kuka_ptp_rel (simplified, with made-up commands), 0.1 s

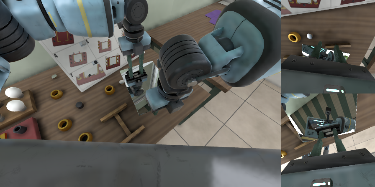R joints 140 25 -103 128 -81 76 76, 353 -64 888, 2 1 -100, 43 -90 0, 40. L joints 131 13 -100 76 101 -85 87, 571 38 891, -1 0 -100, 43 -90 0, 40. Torso joints 342. Base. Camera 204 2 1227, 52 2 -85, 4 -100 0

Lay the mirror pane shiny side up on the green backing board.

R: PTP_REL {A1 -0.06, A2 -1.15, A3 0.09, A4 0.37, A5 -0.26, A6 -0.34, A7 3.20}
R: GRIP(40.1)
L: PTP_REL {A1 -0.05, A2 0.45, A3 0.05, A4 0.97, A5 -0.16, A6 0.06, A7 -0.59}
